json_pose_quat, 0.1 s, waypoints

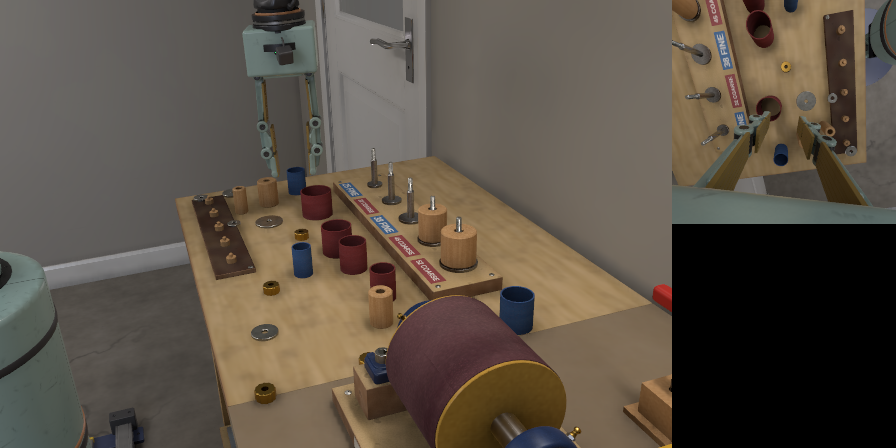R 230 -564 904, -1 -1 -100, 29 96 -1, 55. Base. Camera -930 -315 1300, 88 -24 -41, -29 -95 -6
{"arm": {"position": [0.230, -0.564, 0.904], "rotation": [0.007, -0.148, -0.989, 0.005], "gripper": 0.055}, "base": [0.000, 0.000, 0.000]}

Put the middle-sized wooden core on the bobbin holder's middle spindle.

{"arm": {"position": [0.289, -0.528, 0.891], "rotation": [0.000, -0.171, -0.985, 0.000]}}
